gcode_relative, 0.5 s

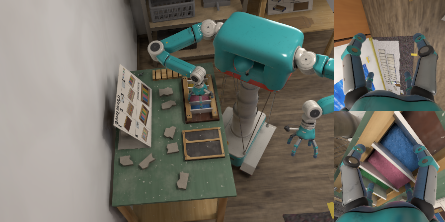R 298 -191 45, -3 4 -100, 55 -83 -5, 124, tips 0 -69 123, 68 0 123, 0 69 123, -68 0 123. L 399 419 145, 44 17 -88, -26 -92 -30, 124, tips 0 69 123, 68 0 123, 0 -69 123, -68 0 124. Base. Camera 1235 358 1509, -43 -38 -82, -54 84 -11

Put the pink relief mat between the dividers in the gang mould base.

T1 G91 G1 X-2.6 Y3.7 Z5.3 A0.2 B0.2 C0.0 S123.7
T2 G91 G1 X0.0 Y0.0 Z0.0 A0.0 B0.0 C0.0 S123.6
